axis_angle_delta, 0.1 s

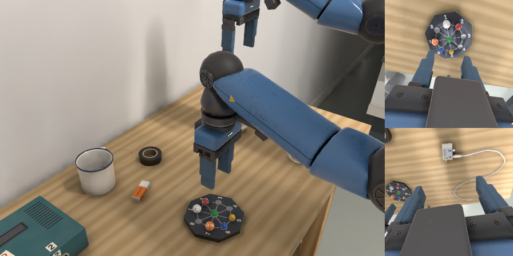R 619 -157 1094, 0 0 -100, 0 -100 0, 94. L 479 143 951, 0 0 -100, 0 -100 0, 50. Camera 172 638 1447, 50 -67 -55, -80 -60 1

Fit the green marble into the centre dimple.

done
